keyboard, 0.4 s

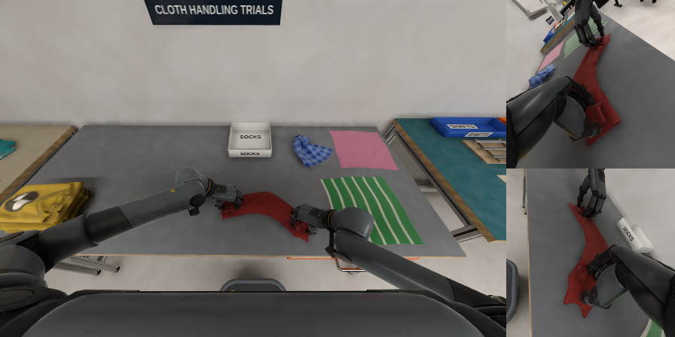R 182 632 219, 0 100 0, -71 0 70, 36, tips 17 20 124, 26 73 125, 6 73 125, -15 73 121. L -96 634 301, -1 100 1, -98 0 -21, 38, tips 17 -20 123, 26 -74 124, 6 -73 125, -15 -73 121. Base. Head 0 52. Camera 1456, 0 79 62, 100 0 0

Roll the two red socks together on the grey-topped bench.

R> d3 s4 L> a5 s1 x1 thumb 0 -1 0 index 0 2 1
